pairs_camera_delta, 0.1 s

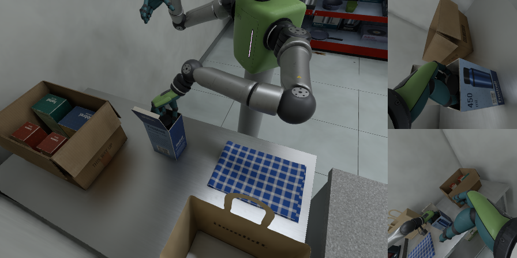R -144 -472 873, 29 91 -30, -96 29 -4, 96, tips 15 -12 123, 21 106 124, 4 106 125, -13 107 122, -28 104 102. L -112 -31 817, -2 87 49, 100 4 -2, 35, tips 15 -13 124, 16 -82 126, 6 -45 63, -10 -43 56, -22 -42 51. Camera 783, -8 -63 -77

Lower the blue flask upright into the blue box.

R: position x=+0 y=+0 z=+0 | L: position x=+1 y=+6 z=+8 rotation rx=+0.0 ry=-0.1 rz=+0.1 grip=-15 thumb thumb_x=+2 thumb_y=-32 thumb_z=-7 index index_x=+3 index_y=+32 index_z=-7 middle middle_x=+0 middle_y=+0 middle_z=+0 ring ring_x=+0 ring_y=+0 ring_z=+0 little little_x=+0 little_y=+0 little_z=+0
